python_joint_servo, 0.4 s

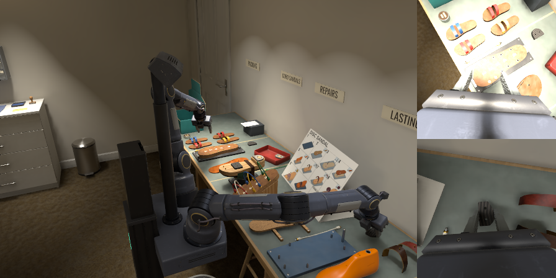R joints 42 59 49 55 126 -54 -16, 683 -414 886, 44 11 -89, 24 -97 0, 34. L joints 39 -2 -4 108 148 -33 27, 337 565 1020, 30 40 -86, 81 -59 0, 65. Torso joints 489. Base. Camera -255 -1152 1759, 31 86 -40, 93 -35 -4
right.servo_j([0.727, 1.033, 0.858, 0.958, 2.198, -0.946, -0.287])
right.gripper.move(0.034)
left.servo_j([0.680, -0.035, -0.076, 1.877, 2.585, -0.580, 0.480])
left.gripper.move(0.065)
torso.move(0.489)
base.move(0.000, 0.000, 0.000)

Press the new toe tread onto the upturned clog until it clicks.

right.servo_j([0.762, 0.894, 0.833, 1.104, 2.197, -0.921, -0.085])
right.gripper.move(0.024)
